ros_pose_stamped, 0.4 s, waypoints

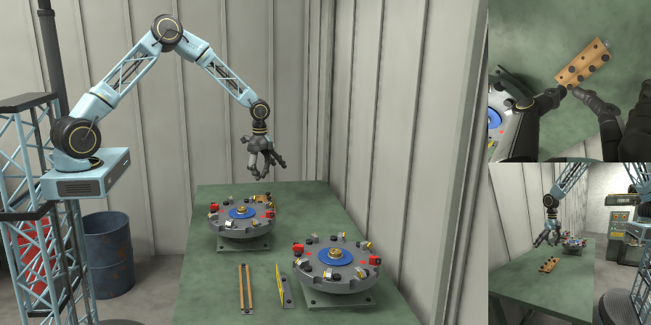R 707 262 1014, 0 -1 -100, 70 72 -1, 8, tips 0 -17 176, 30 125 157, 0 15 178, -30 124 157. Base. Camera 631 -1371 1595, 0 95 -31, 100 -1 -3
pose: {position: {x: 0.7070, y: 0.2618, z: 1.0137}, orientation: {x: 0.377, y: 0.926, z: -0.005, w: 0.003}}
gripper: {position: 0.0084}
thumb: {thumb_x: 0.0000, thumb_y: -0.0170, thumb_z: 0.1760}
index: {index_x: 0.0303, index_y: 0.1246, index_z: 0.1570}
middle: {middle_x: 0.0000, middle_y: 0.0148, middle_z: 0.1781}
ring: {ring_x: -0.0303, ring_y: 0.1243, ring_z: 0.1570}
base: {forward: 0.0000, left: 0.0000, turn_left: 0.000}

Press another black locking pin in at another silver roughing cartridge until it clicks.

pose: {position: {x: 0.7505, y: 0.3743, z: 0.9480}, orientation: {x: 0.503, y: 0.864, z: 0.000, w: 0.002}}
gripper: {position: 0.0088}
thumb: {thumb_x: 0.0000, thumb_y: -0.0168, thumb_z: 0.1760}
index: {index_x: 0.0303, index_y: 0.1243, index_z: 0.1567}
middle: {middle_x: 0.0000, middle_y: 0.0150, middle_z: 0.1786}
ring: {ring_x: -0.0303, ring_y: 0.1244, ring_z: 0.1569}
